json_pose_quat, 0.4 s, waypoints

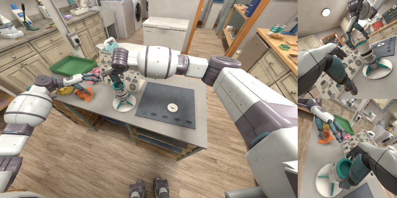R 670 148 223, -1 -1 -100, 86 50 -2, 94, tips 21 0 153, 34 113 155, 9 114 154. L 717 345 175, 22 -55 -80, -31 74 -60, 119, tips 21 14 152, 30 -130 154, 6 -130 154. Base. Head -6 52. Camera 148 -8 701, 61 -7 -79, -11 -99 0
{"right": {"position": [0.670, 0.148, 0.223], "rotation": [0.003, -0.499, -0.867, 0.008], "gripper": 0.094, "thumb": [0.021, 0.000, 0.153], "index": [0.034, 0.113, 0.155], "middle": [0.009, 0.114, 0.154]}, "left": {"position": [0.717, 0.345, 0.175], "rotation": [0.059, -0.187, 0.931, -0.308], "gripper": 0.119, "thumb": [0.021, 0.014, 0.152], "index": [0.030, -0.130, 0.154], "middle": [0.006, -0.130, 0.154]}, "base": [0.000, 0.000, 0.000], "head": [-0.109, 0.913]}

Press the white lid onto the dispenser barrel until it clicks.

{"right": {"position": [0.667, 0.134, 0.245], "gripper": 0.097, "thumb": [0.021, -0.001, 0.153], "index": [0.034, 0.116, 0.154], "middle": [0.009, 0.117, 0.154]}}
